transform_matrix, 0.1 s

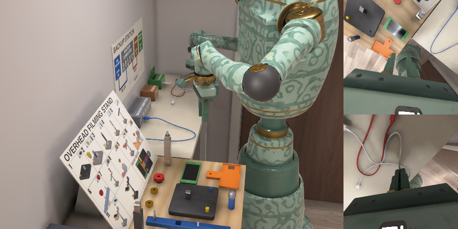R 197 -460 53, 0 0 -100, -90 -43 0, 3. L 338 177 207, 0 0 -100, 0 -100 0, 28. Base. Camera 656 1329 846, -16 -87 -47, -98 19 -1
right matrix: 0.426 -0.905 -0.001 0.197 -0.905 -0.426 0.001 -0.460 -0.001 0.001 -1.000 0.053; gripper: 0.003
left matrix: 1.000 0.002 0.002 0.338 0.002 -1.000 -0.004 0.177 0.002 0.004 -1.000 0.207; gripper: 0.028
base: 0.000 0.000 0.000

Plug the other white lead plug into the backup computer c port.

right matrix: 0.313 -0.950 0.008 0.200 -0.950 -0.313 0.000 -0.435 0.003 -0.007 -1.000 0.030; gripper: 0.004
